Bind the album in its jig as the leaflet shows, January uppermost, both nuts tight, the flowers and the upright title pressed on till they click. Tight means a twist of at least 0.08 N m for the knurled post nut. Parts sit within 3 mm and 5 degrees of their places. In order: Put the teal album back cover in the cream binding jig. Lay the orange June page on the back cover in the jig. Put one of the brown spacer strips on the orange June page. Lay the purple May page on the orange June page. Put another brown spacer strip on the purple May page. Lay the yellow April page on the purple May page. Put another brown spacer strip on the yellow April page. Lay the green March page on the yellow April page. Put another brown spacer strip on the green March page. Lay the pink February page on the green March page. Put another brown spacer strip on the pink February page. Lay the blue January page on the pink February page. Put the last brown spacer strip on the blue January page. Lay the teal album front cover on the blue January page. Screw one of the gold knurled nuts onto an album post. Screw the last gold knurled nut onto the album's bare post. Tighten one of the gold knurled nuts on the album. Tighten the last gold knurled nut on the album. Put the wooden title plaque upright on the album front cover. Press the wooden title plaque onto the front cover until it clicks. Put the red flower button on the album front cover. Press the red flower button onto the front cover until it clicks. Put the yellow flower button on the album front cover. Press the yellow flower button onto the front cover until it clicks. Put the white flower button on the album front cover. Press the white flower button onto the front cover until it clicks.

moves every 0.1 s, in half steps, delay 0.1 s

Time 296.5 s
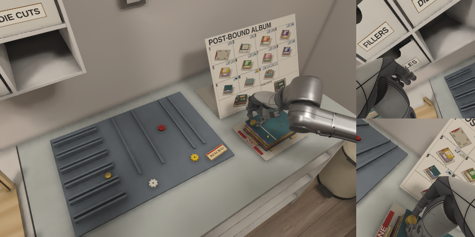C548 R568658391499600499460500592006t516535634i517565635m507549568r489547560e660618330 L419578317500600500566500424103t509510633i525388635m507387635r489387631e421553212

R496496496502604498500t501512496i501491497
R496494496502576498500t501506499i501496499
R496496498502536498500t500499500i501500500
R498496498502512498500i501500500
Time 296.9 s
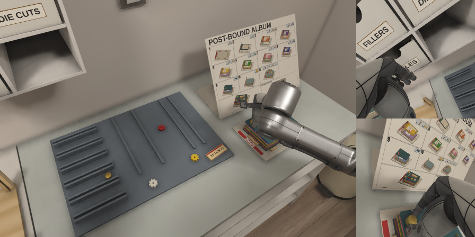C548 R568658391499600500521500598007t516534634i517566635m507549568r489547560e637634323 L418578317500600500566500424103t509510633i525388635m507387635r489387631e421553212

R500496498500504498500i500500499
R500498500500470498500t500500499i499500500e535482514
R500498500500424498500t500498500i500501500
R502498500500400500500t500496500i500503500e618432530
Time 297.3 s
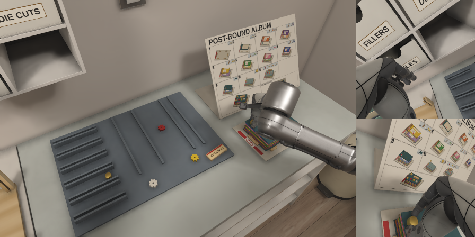C548 R567657391500600500507500600009t516532634i517567635m507549568r489547560e638633324 L418579316500600500566500425103t509510633i525388635m507387635r489387631e421553212

R504498498500396502500i500502500
R504498498500396502500m500499502r500499502
R502498498498394502500i499501500m500499506r500498505
R500498498498394502500i499502500m500500503r500499505
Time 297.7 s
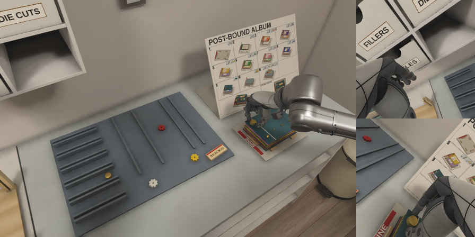C548 R568658391502600501435501576013t515529634i517570635m507548569r489546561e661616332 L419578316500600500566500425103t509510633i525388635m507387635r489387631e421553212

R500498498498396504500m500500502r500499504
R502498498496400502500m500500502
R504496502498406502500e472396582
R504496504498406502500m500500502
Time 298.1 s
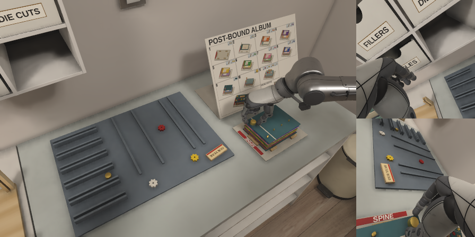C548 R567658391502600501400502509014t515530634i516572635m507547573r489545566e668587350 L419578316500600500566500425103t509510633i525388635m507387635r489387631e421553212

R502496500498400502500
R500496498496396502500
R498496496496394500500
R498496496498394498500t500502500i500497500m499500506r501499505
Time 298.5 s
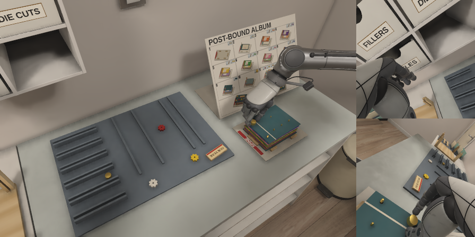C548 R568658391500600502421501438014t515530634i516572635m507547575r489545566e657581361 L419578317500600500566500425103t509510633i525388635m507387635r489387631e421553212

R500496496498396498500t500504500i500496500
R500496496498418498500i500496500
R500496498500460498500t500504500i500496500m500500501
R500496498t500499500i500499500
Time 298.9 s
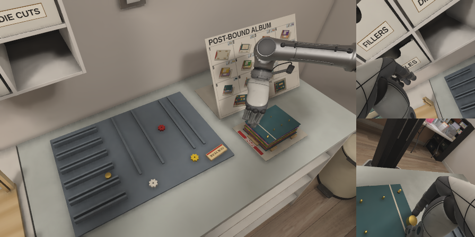C548 R567658391499600501475500403009t516533634i516568635m507547580r490544571e640585369 L418578317500600500566500425103t509510633i525388635m507387635r489387631e421553212

Rt500503499i501496499m500500499r500500499
Rt500508498i501492498m500500496r500500497
R502498498500524498500t501507498i501493498
R500498498500564500500t500505499i500496499m500500497r500500497
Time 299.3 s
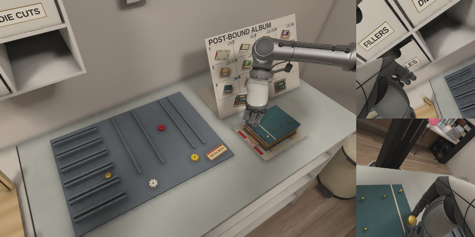C548 R567657391500600501474501403007t516534634i517566635m507547578r490544569e639585369 L419578316500600500566500425103t509510633i525388635m507387635r489387631e421553212

R502498498500592502500t500506499i500495499m500500497r500500497
R504498498500604502500t501507498i501495498m500500497r500500497
R504498500500604502500t501509498i501494498m500500497r500500497e578478464
R502498500502604502500t500510497i501492497m500500497r500501497
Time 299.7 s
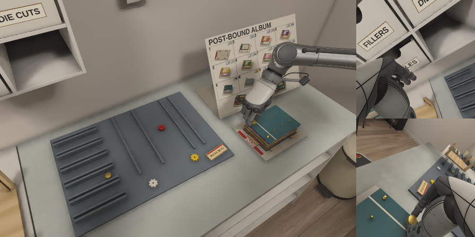C548 R567658391501600500419501441006t516534634i517566635m507548574r490544566e653583363 L419578316500600500566500425103t509510633i525388635m507387635r489387631e421553212

R502498498502602502500t500510497i501490497m500500497r500501497e566494456
R500498496502600504500t501511497i502489497m500500497r500501497e557544437
R500498496502600504500t501511497m500500497
R500498496502600504500t501511497m500501497r499501498e515618413
